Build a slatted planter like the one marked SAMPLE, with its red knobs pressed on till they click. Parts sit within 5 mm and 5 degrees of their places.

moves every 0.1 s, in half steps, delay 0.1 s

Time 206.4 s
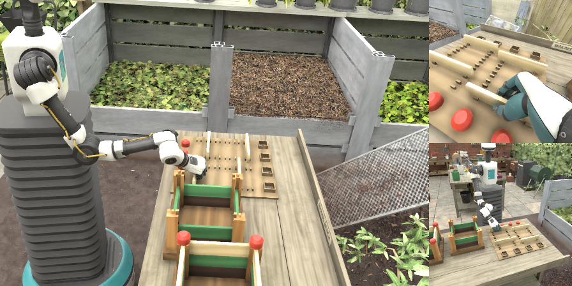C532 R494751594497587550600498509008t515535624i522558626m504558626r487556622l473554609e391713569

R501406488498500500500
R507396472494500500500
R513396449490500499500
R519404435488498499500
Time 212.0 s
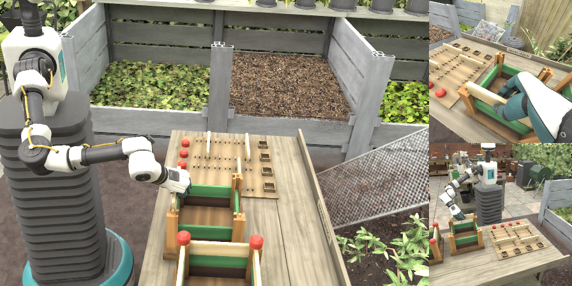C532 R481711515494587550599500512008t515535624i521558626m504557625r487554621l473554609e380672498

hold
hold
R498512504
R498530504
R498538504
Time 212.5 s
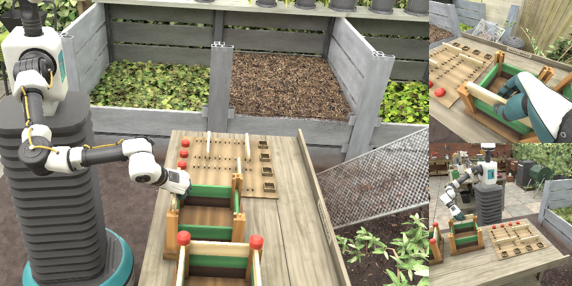C532 R481713515494587550599500512008t515535624i521558626m504557625r487554621l473554609e380673498

R498532502
R498524502
R498518502
hold
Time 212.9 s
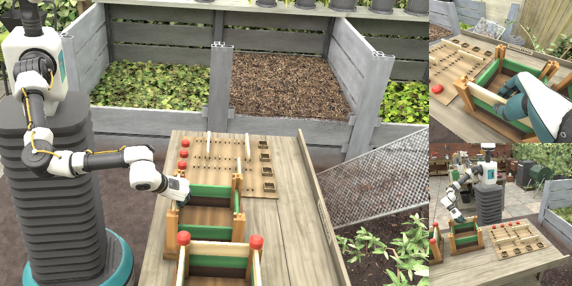C532 R481720515494587550599500512008t515535624i521558626m504557625r487554621l473554609e380677501

R498502502498500500500
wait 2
Rt498509497i500494498r501498499
Rt499503499i500498499m500499500r500499500
Rt500499500i500501500m500501500r500501500l500501500
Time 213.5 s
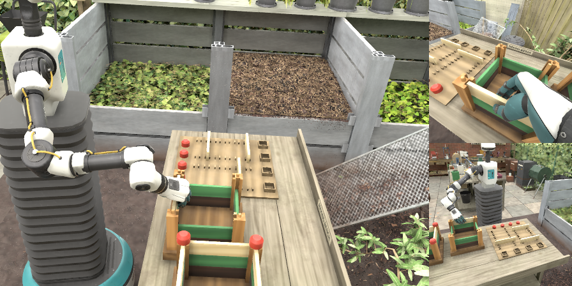C532 R481720515494587549599500512008t515534624i521558625m504557625r487554621l473554609e381678501

Rt500497500i500503500m500504500r500503500l500504500
Rt500496500i500505500m500506500r500505500l500506500
Rt500490500i500510500m500511500r500514500l500512500
Rt500493500i500508500m500508500l500509500
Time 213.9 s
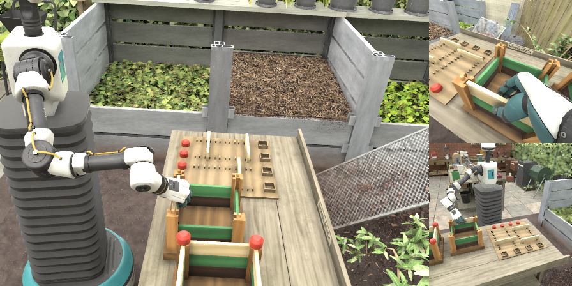C532 R481721514494587549599500512014t515531624i521561625m504560625r487557621l473558609e380678501

Rt500497500l500508500
Ri500501500l500506500
hold
R498494502
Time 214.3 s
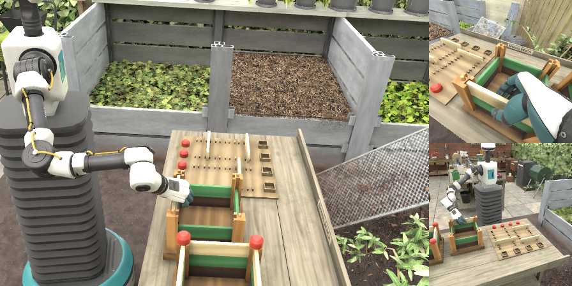C532 R481720515494587549599500512028t515525625i521569625m504568625r487569621l473569610e380678501

R498474502
R498450502
R498424502
R498412502
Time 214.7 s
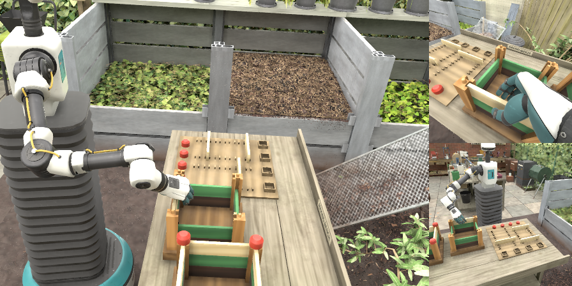C532 R481717515494587549599500512028t515525625i521569625m504568625r487569621l473571610e380676500

R498416502
R498434502
R498462504
hold
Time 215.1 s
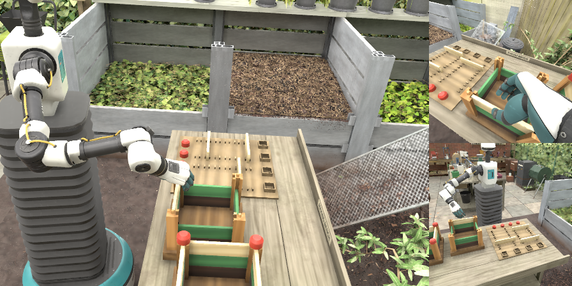C532 R481702515494587549599500512028t515525625i521569625m504568625r487569621l473571610e380667496

hold
hold
R498496502
hold
B505505506
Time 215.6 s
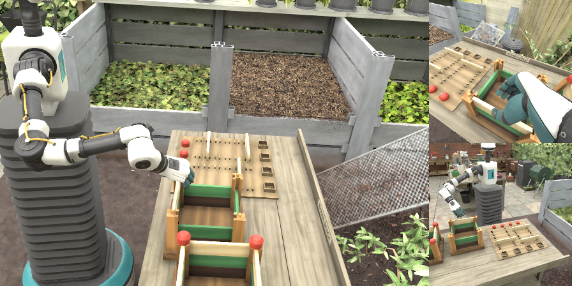C532 R481700515494587549599500512028t515525625i521569625m504568625r487569621l473571610e380666495

B514514517
B524524529
B532533540
B538540548
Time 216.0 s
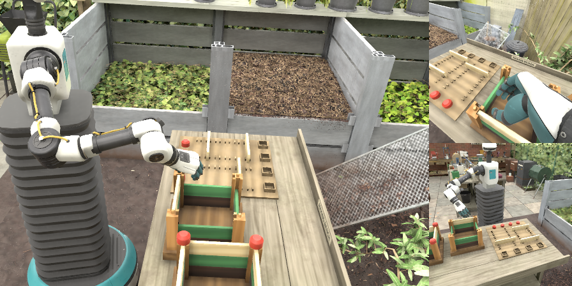C532 R491700529492587549598499517028t515525625i521569625m504568625r487569621l473571610e389667503

B542545554
B544547555
B544547556
B540543551
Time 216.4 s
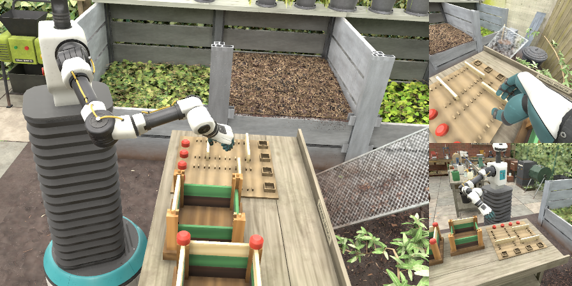C532 R517700576484587547594500533028t515525625i521569625m504568625r487569621l473571610e418666531

B535537546
B528529536
R494496492 B520520525
B510510512
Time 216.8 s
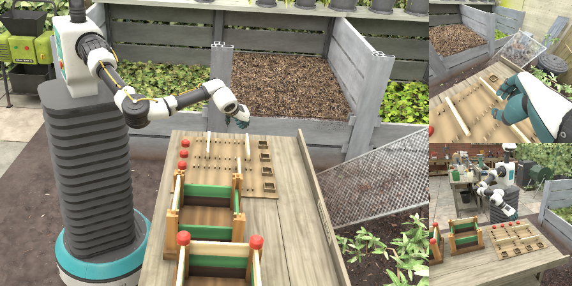C532 R532700615478587544590500544028t515525625i521569625m504568625r487569621l473571610e441666560

hold
hold
hold
hold
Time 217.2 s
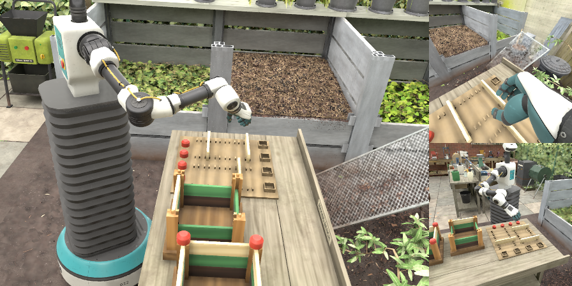C532 R533700617478587544589500545028t515525625i521569625m504568625r487569621l473571610e444666565

hold
hold
hold
hold
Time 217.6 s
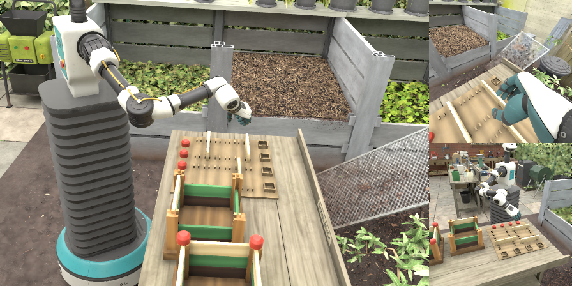C532 R533700618478587544589500545028t515525625i521569625m504568625r487569621l473571610e444667565

hold
hold
R507516517492504498500
R519536535485510495500
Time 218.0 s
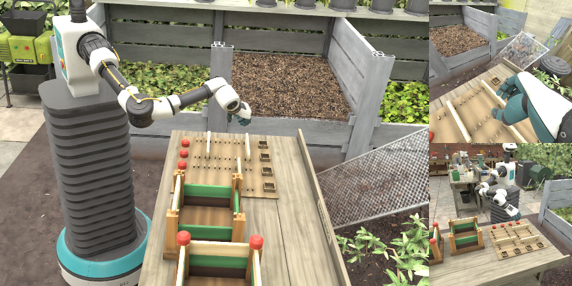C532 R533700618478587544589500545028t515525625i521569625m504568625r487569621l473571610e444667565

R529556555477514493500
R535564563471516491500
R538570566469518491500
R540572569470520489500
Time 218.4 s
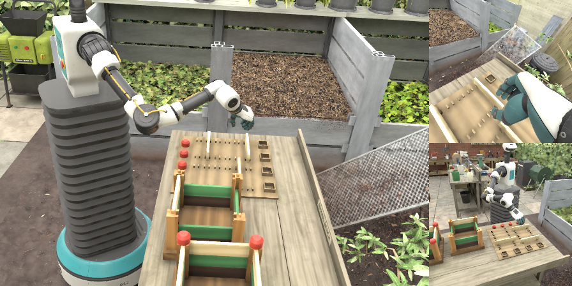C532 R539712627486594532593502536028t515525625i521569625m504568625r487569621l473571610e447683579

R538572566470520489500
R538572566468518488500
R537572564467518490500
R535572563469518491500
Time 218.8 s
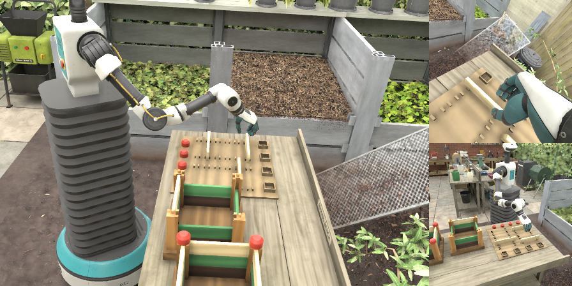C532 R548727639495599514597502524028t515525625i521569625m504568625r487569621l473571610e450698607

R525568549477514493500
R513558531485508493500
R503532509
R499510502497500497500
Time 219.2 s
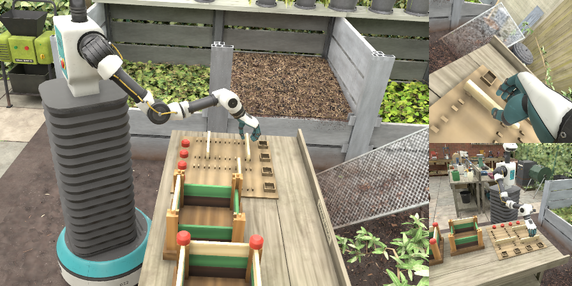C532 R553739647499600501599500515028t515525625i521569625m504568625r487569621l473571610e451700627

R498498499
hold
hold
R498516501t500506500i500495500m500495500r500496500l500495500
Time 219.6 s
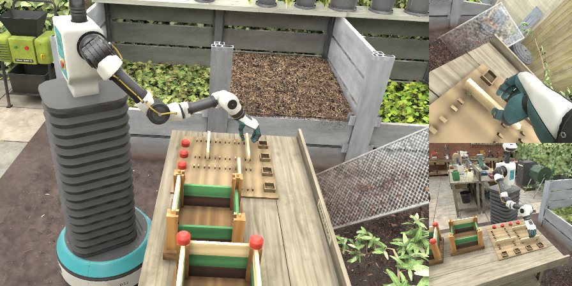C532 R553740647500600500599500516028t515525625i521569625m504568625r487569621l473571610e450700628

R498536499
R497550497t500506500i500495500m500495500r500496500l500495500
R498542499t500505500i500495500m500495500r500496500l500494500
R498526499t500505500i500495500m500495500r500496500l500494500
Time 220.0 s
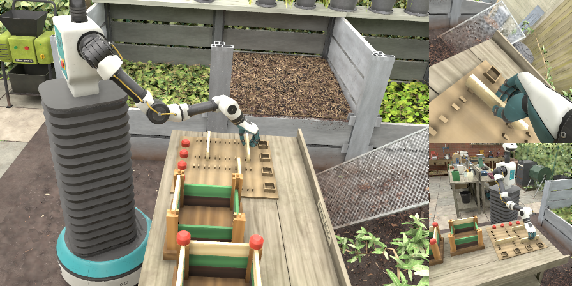C532 R553748646500600500599500516016t515532625i521563626m504563625r487565621l473566610e450701628

R498508501t500505500i500494500m500495500r500496500l500494500
Rt500501500i500499500m500495500r500496500l500494500
Rm500495500r500496500l500494500
Rt500503499i500497499m500499500r500493500l500495500
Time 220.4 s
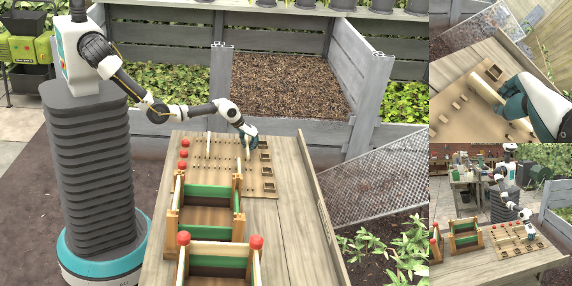C532 R553750647500600500599500516010t515534625i521560626m504557626r487559621l472557610e450701629

Rt501509498i500494499m500500499r500493500
Rt501514496i499492498m500498498
Rt501516495i499491497m501496498
Rr501498499
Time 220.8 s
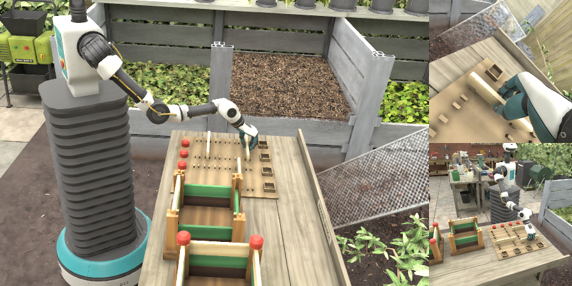C532 R553750647500600500599500516008t515535625i521559626m504557625r487553622l472554610e450701629

R496492501r501497499
R496468501
R499438498r500498499
R500410485
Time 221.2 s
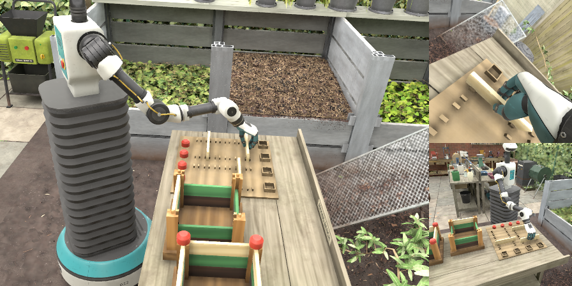C532 R553747647500600500599500516008t515535625i521559626m504557625r487553622l472554610e450701629

R499400468500498500500
R500406446500494500500
R502416425500492500500
R503424413499492502500
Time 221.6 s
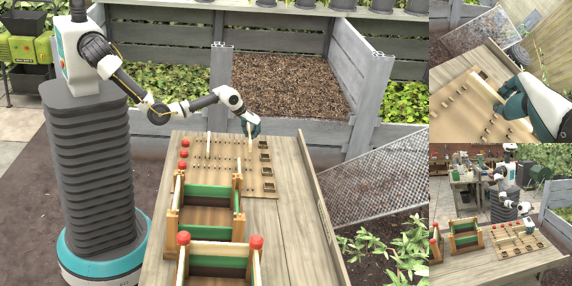C532 R553730639501600500598500518008t515535625i521559626m504557625r487553622l472554610e452699622

R504426411499492502500
R503426413500492500500
R503424413500490500500
R501426415500490500500
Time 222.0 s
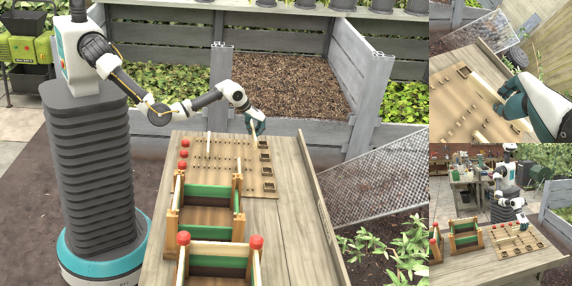C532 R555716622500600500597500523007t515535625i521559626m504557625r487553622l472554610e455692607

R503424415500492500500
R503424413500492500500
R503426415500492500500
R499438427500492500500
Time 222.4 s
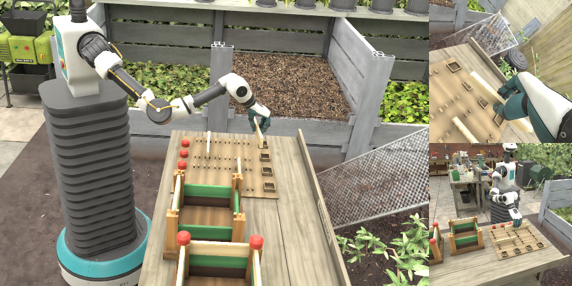C532 R556702605500600500596500529007t515535625i521559626m504557625r487553622l472554610e458682594

R499450443
R499470468
R497484489
R498494501500500500500
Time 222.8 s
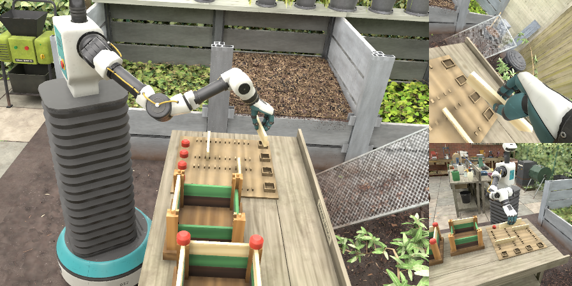C532 R557695595500600500595500532007t515535625i521559626m504557625r487553622l472554610e459674587

hold
R498496501
B499499499
B497495497
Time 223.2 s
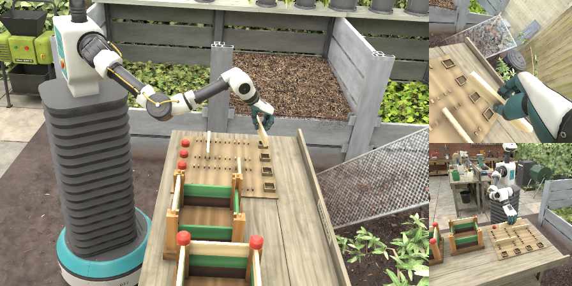C532 R557695595500600500595500532007t515535625i521559626m504557625r487553622l472554610e459674587

B493490494
B489484491
B485479488
B483474486
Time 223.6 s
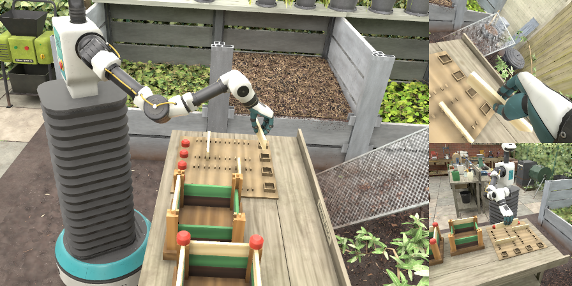C532 R555694586500600500595500530007t515535625i521559626m504557625r487553622l472554610e458674581

B480471484
B478468482
B477467481
R495494505 B476466480
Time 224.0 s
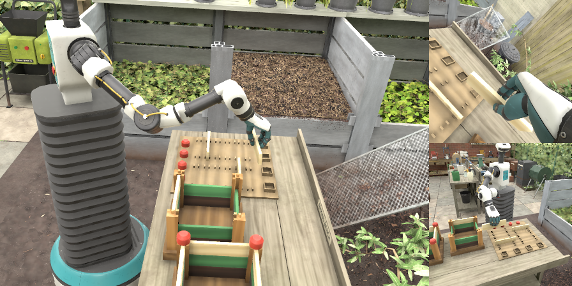C532 R549695561500600500597500525007t515535625i521559626m504557625r487553622l472554610e452674563

B476466480
B477467481
Rt500514495r501497499 B478468482
B480472484
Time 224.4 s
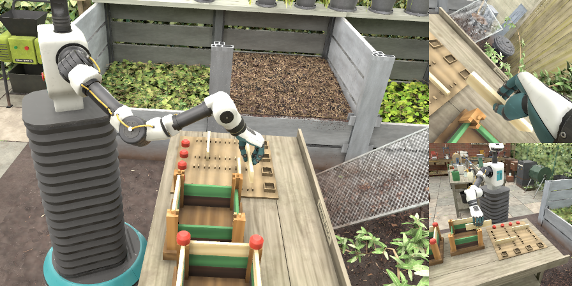C532 R541695534500600500598500520007t515535625i521559626m504557625r487553622l472554610e444674542

B483475485
B486480488
B489484491
B493490495
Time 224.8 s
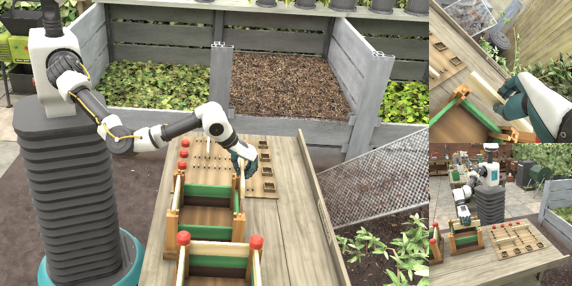C532 R534695516500600500599500516007t515535625i521559626m504557625r488553622l472554610e437674526

B497495497
hold
hold
hold
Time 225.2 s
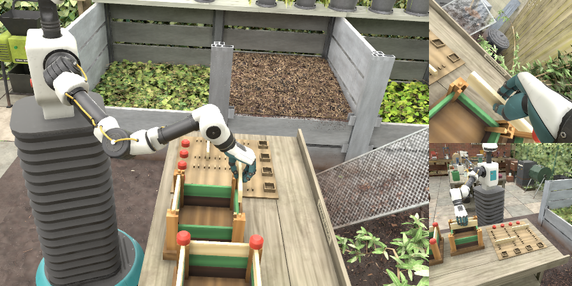C532 R533694513500600500599500515007t515535625i521559626m504557625r488553622l472554610e435674522

hold
hold
hold
hold
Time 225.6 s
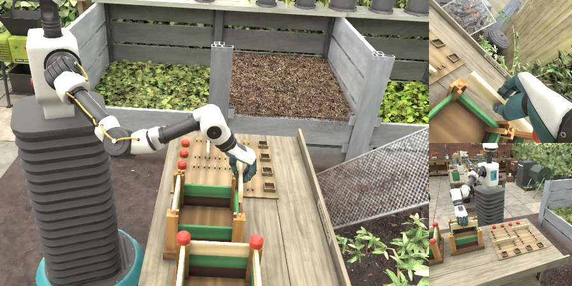C532 R533695513500600500599500515007t515535625i521559626m504557625r488553622l472554610e436674522

hold
hold
hold
R498514502500498504500
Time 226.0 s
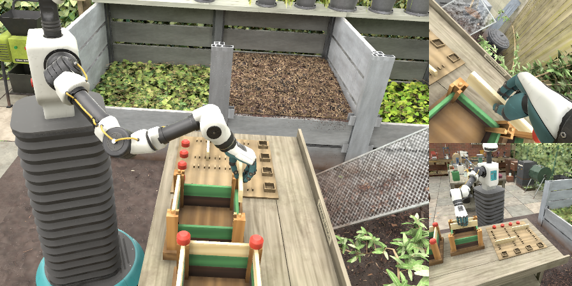C532 R533695513500600500599500515007t515535625i521559626m504557625r488553622l472554610e436674522

R500534502501496506500
R500544504
R498540502500498502500
R496530501
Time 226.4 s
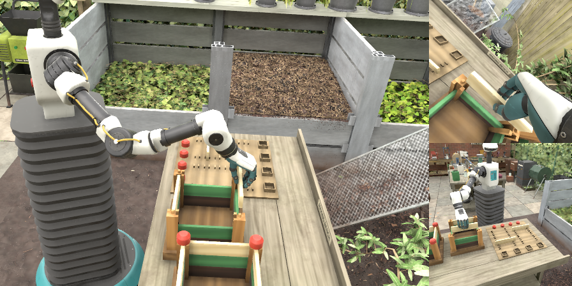C532 R533701513497600501598503517007t515535625i521559626m504557625r488553622l472554610e437675524

R496520501
R496516501
R496516501
R496516501
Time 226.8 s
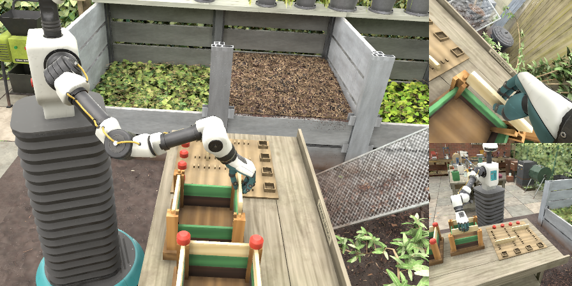C532 R533707513497600500598503517007t515535625i521559626m504557625r488553622l472554610e436677524

R498516502
hold
hold
R496496503
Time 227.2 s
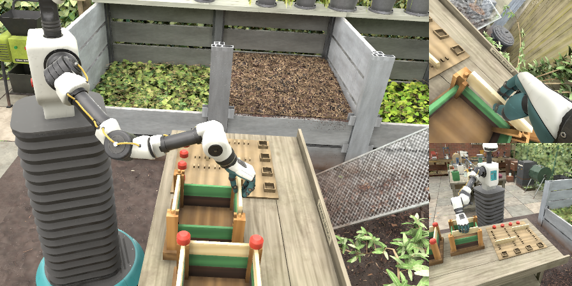C532 R533710513496600500598503517007t515535625i521559626m504557625r488553622l472554610e435678525

Ri500492498m499498499r500497498
hold
hold
R496512501
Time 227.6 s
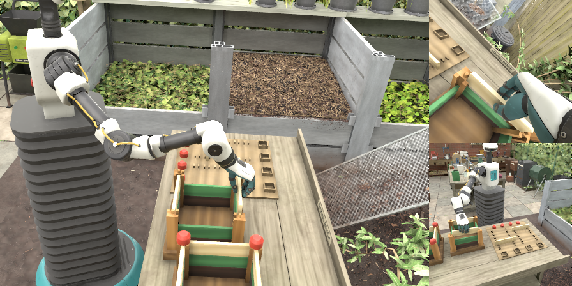C532 R533710513497600500598503517008t515535625i522559626m503557625r487553621l472554610e435678525

R496528501
R496536501
R498530502
R498522502
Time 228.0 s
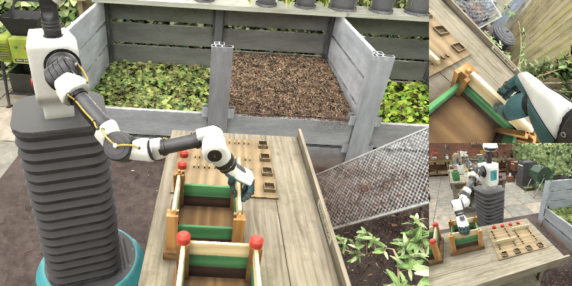C532 R533715513496600500598503518008t515535625i522559626m503557625r487553621l472554610e434680525

R496516503
R496508501
R496502501498500500500
Rt499513496i499492497r501498499
